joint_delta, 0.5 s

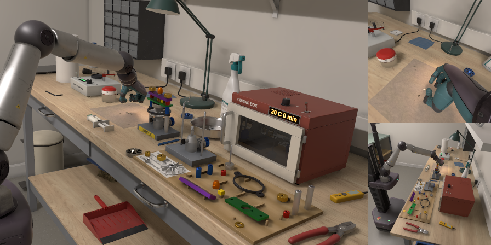R joints -40 41 -21 67 39 36 2, 646 385 46, -9 42 -91, 98 20 0, 5, tips 17 32 106, 18 62 108, 6 43 74, -10 40 66, -21 39 60. Torso joints 521. Base. Camera -73 -907 456, 58 75 -31, 80 -59 7

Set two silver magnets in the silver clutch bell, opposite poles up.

R502511508521521471474501t500499500i500500500m500501500r500500500l500500500
